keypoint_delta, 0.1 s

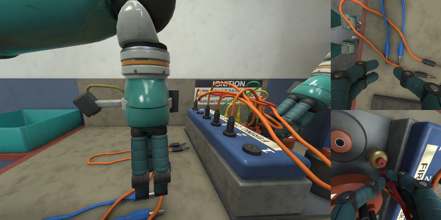R 277 125 252, -42 90 11, -88 -38 -27, 0, tips 0 -7 143, 12 7 146, -12 9 148. L -24 140 149, 0 100 1, -18 -1 98, 24, tips 0 21 145, 12 -20 147, -12 -20 146. Base. Head -4 13. Camera 1070, 0 23 97, 100 0 0

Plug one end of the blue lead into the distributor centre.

R497500488500500500500500500t500520489i500481491m500477489 L500500500501500495499500504t500500500i500500500m500500500 B500500500
